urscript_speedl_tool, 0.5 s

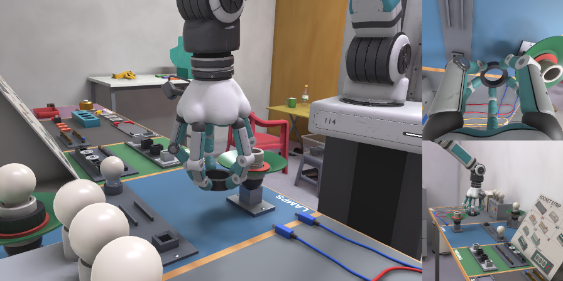R 9 191 484, 4 100 8, 99 -3 -14, 49, tips 0 -30 146, 32 -11 146, 21 28 146, -19 26 146, -28 -9 146. Camera 289, 0 28 96, 100 -2 0

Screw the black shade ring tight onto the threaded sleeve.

speedl(in_tool([0.125, 0.079, -0.090, 0.08, 0.04, -0.79]), a=5)
rq_move(200)
set_thumb([0.000, 0.000, 0.000])
set_index([0.000, 0.000, 0.000])
set_middle([0.000, 0.000, 0.000])
set_ring([0.000, 0.000, 0.000])
set_little([0.000, 0.000, 0.000])
